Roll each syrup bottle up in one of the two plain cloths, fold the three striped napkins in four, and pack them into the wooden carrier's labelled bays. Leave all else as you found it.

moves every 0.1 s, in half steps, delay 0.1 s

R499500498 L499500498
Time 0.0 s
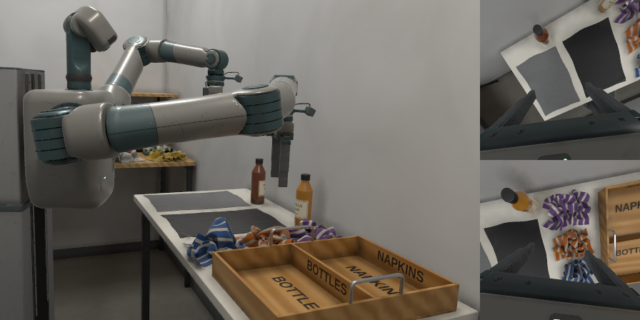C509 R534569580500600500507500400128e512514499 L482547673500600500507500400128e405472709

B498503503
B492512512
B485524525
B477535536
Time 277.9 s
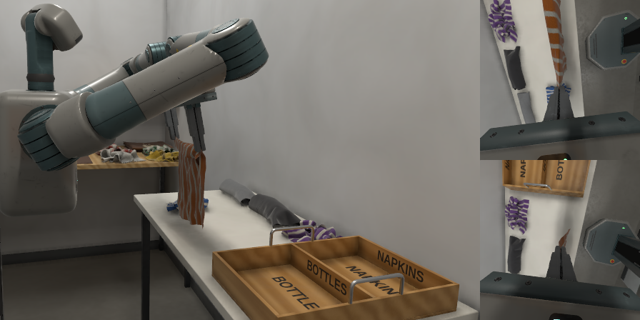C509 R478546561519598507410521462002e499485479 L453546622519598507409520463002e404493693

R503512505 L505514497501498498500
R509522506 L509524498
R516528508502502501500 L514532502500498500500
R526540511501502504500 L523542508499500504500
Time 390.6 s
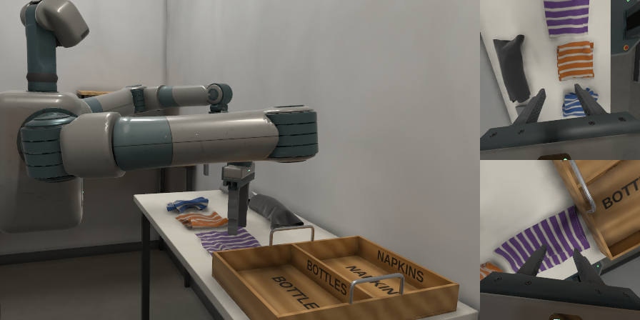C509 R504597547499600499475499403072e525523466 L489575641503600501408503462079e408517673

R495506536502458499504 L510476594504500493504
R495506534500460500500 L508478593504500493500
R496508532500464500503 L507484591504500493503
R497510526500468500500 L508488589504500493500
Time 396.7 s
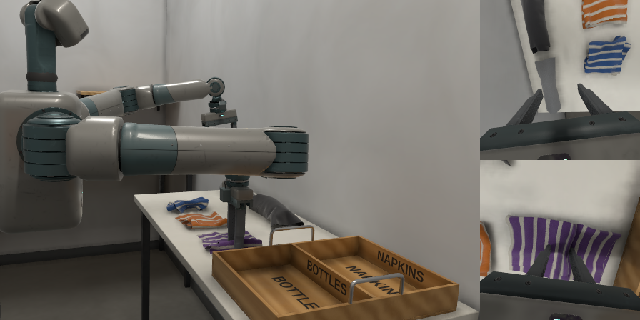C509 R504613561500600500533500406047e524534480 L492570690516599506409517462091e399519676

hold
R499508498
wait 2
R499508498500500500495
hold
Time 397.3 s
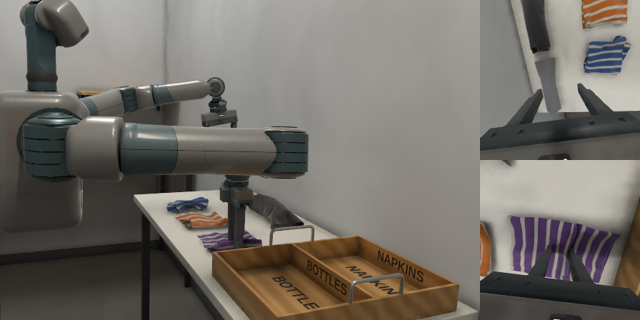C509 R504613561500600500533500406042e524534480 L492570690516599506409517462091e399519676

hold
hold
R499508498500500500495
hold
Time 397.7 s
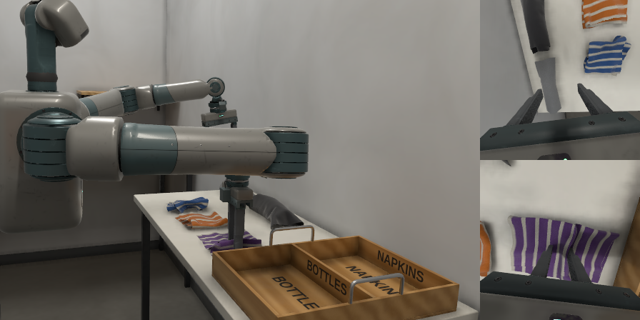C509 R504613561500600500533500406032e524534480 L492570690516599506409517462091e399519676

hold
hold
R499508498500500500495
hold
hold
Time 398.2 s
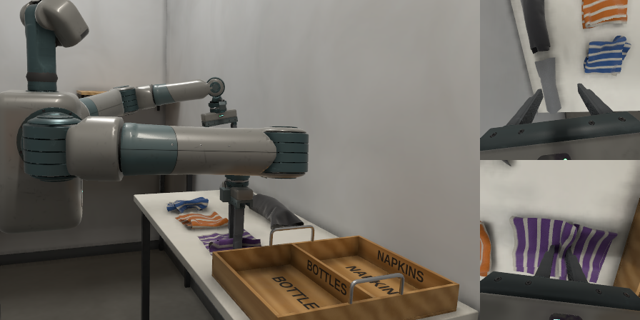C509 R504613561500600500533500406028e524534480 L492570690516599506409517462091e399519676

hold
R499506498500500500494
hold
R499508498
hold
R499508498500500500495
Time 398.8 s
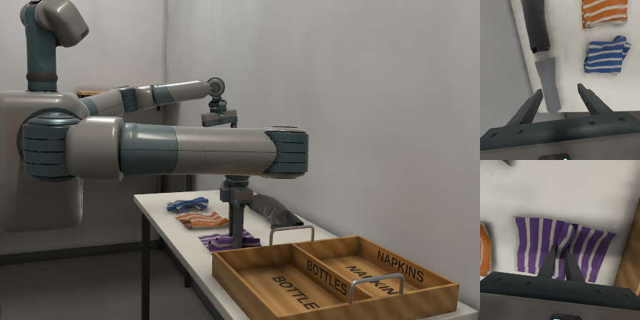C509 R504613561500600500533500406022e524534480 L492570690516599506409517462091e399519676

hold
hold
hold
R501508498500500500495
hold
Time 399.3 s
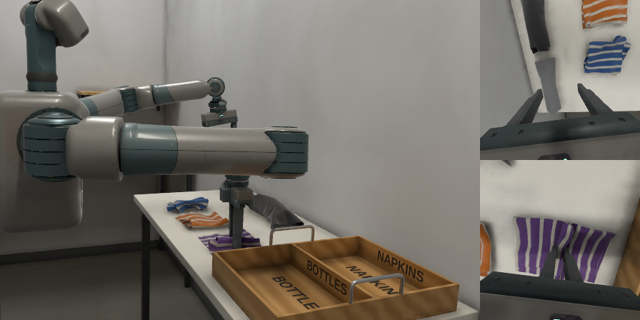C509 R504613561500600500533500406017e524534480 L492570690516599506409517462091e399519676

hold
hold
R499508498500500500494
R499508498500500500494
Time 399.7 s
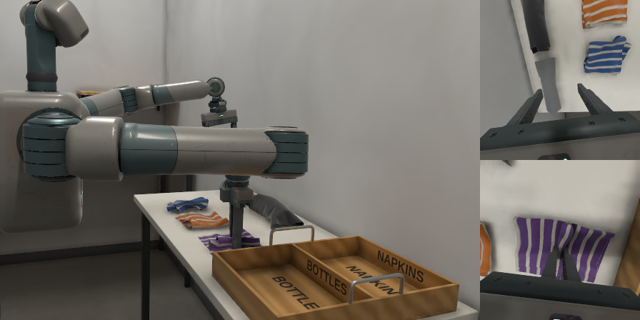C509 R504613562500600500533500406010e524534480 L492570690516599506409517462091e399519676

R499508498500500500495
R499508498500500500495
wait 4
R499498498
R499488498
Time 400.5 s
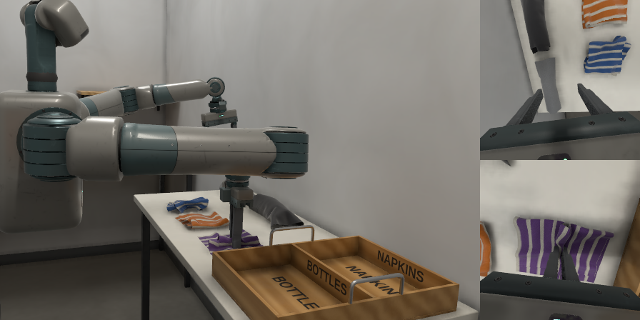C509 R504613561500600500533500406009e524534480 L492570690516599506409517462091e399519676

R499478498
R499470498
R499462498
R499456498
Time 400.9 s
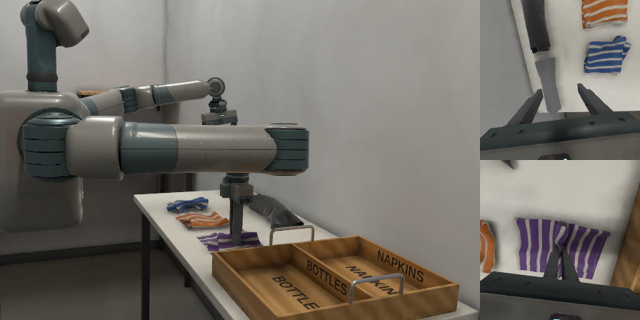C509 R504609561500600500533500406008e524532479 L493570690516599506409517462091e399519676

R501452498
R499448498
R501448498
R500448500
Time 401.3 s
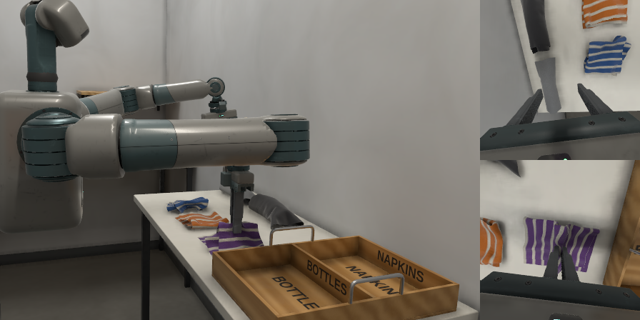C509 R504600561500600500533500406008e524526479 L493570690516599506409517462091e399519676

R500450500
R501450498
R501452496
R501450496
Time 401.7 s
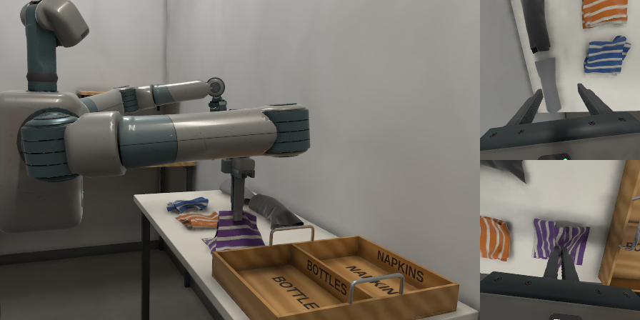C509 R504592561500600500533500406008e524523479 L493570690516599506409517462091e399519676

R503454497
R503458495
R501466496
R501472496
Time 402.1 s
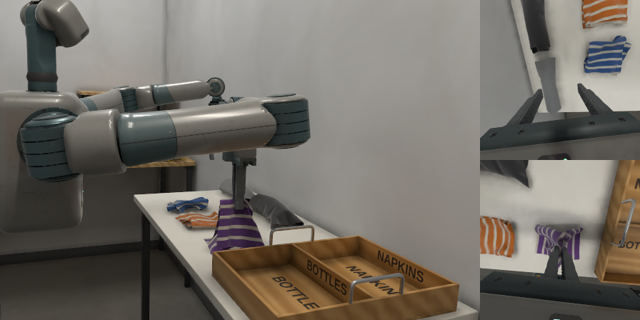C509 R505584561500600500533500406008e523517478 L493570690516599506409517462091e399519676

hold
hold
hold
hold
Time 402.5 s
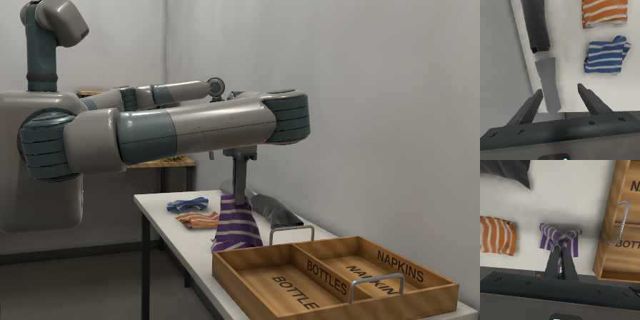C509 R505582561500600500533500406008e523516478 L493570690516599506409517462091e399519676

hold
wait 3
R512504503
R525508509
R540514513
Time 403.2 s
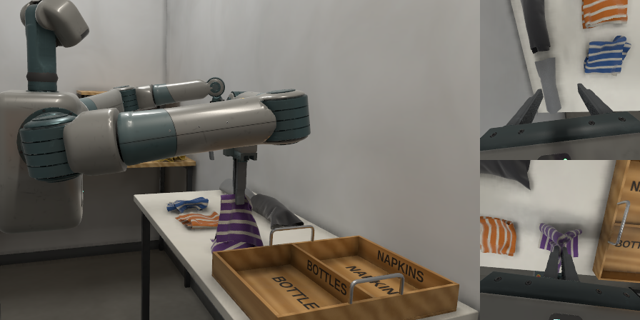C509 R505582561500600500533500406008e523516478 L493570690516599506409517462091e399519676

R547520517e500508508
R553524518
R555528521
R553534520
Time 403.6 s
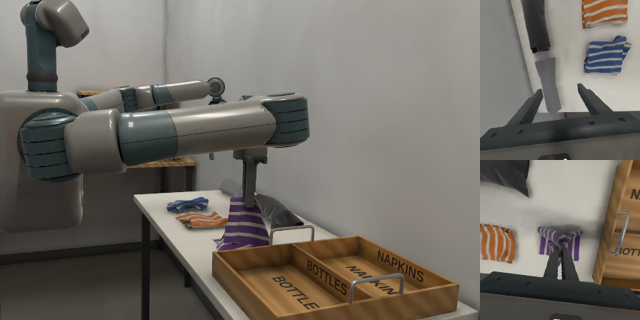C509 R514585565500600500533500406008e523519480 L493570690516599506409517462091e399519676

R551540518
R549546517
R547552519
R543554518
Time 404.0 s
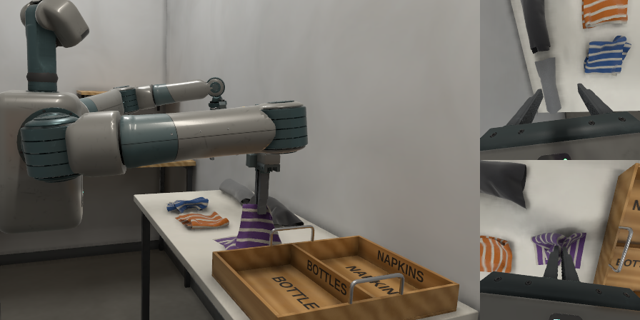C509 R522591568500600500533500406008e523522483 L493570690516599506409517462091e399519676

R538556514
R530554510
R527548509
R519542507
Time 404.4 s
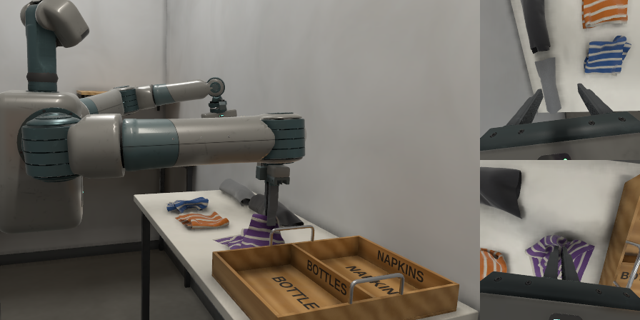C509 R529600571500600500533500406008e523528486 L493570690516599506409517462091e399519676

R514532504
R508522500
hold
hold
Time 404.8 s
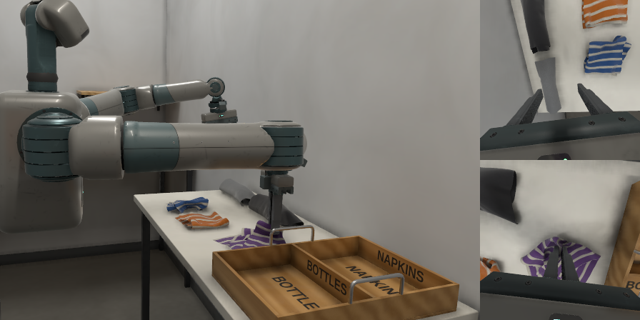C509 R532606572500600500533500406008e522532488 L493570690516599506409517462091e399519676

hold
hold
R498498499500500500507 L496500484499500502497
R500494500500500500518 L494500469499500504500
R500488500 L494500451498498506494
